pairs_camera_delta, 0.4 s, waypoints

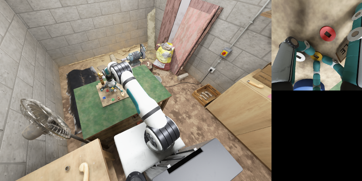R -256 -19 1105, 0 59 81, 3 -81 59, 25, tips 0 -20 132, 110 -36 132, 13 17 132, -12 17 132, -110 -35 132. Base. Camera 894, 0 -59 -81

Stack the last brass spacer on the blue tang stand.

position x=+2 y=-12 z=-16 grip=-15 thumb thumb_x=+0 thumb_y=+2 thumb_z=-1 index index_x=-8 index_y=+3 index_z=+6 middle middle_x=-2 middle_y=-3 middle_z=-2 ring ring_x=+2 ring_y=-2 ring_z=-1 little little_x=+9 little_y=+3 little_z=+7 | base forward=+0 left=+0 turn_left=+0.0
